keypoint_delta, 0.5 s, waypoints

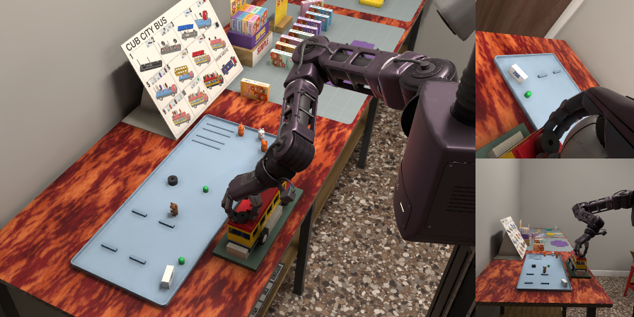R 13 864 803, 0 100 0, -100 0 9, 22, tips 12 21 105, 20 55 105, 6 56 105, -9 35 47, -18 35 43. Base. Camera 987, 0 66 75, 100 0 0

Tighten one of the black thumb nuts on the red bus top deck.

R500500500509501501491501500t501496500i500505500m500505500r500499505l500498505 B500500500
